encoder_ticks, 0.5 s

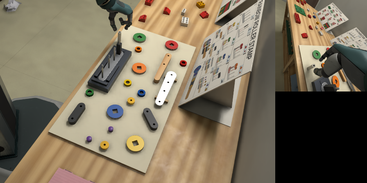R joints -3 72 117 -45 0, 492 41 89, 0 0 -100, 100 6 0, 18, tips 15 24 124, 15 70 125, 7 43 74. Torso joints 858. Base. Camera 289 -805 763, 22 59 -78, 97 -24 10
2009,2863,3375,1533,2049,18,15,24,124,15,70,125,7,43,74,858,0,0,2048

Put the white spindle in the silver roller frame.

2005,2886,3356,1529,2047,18,15,24,124,15,70,125,7,43,74,858,0,0,2048
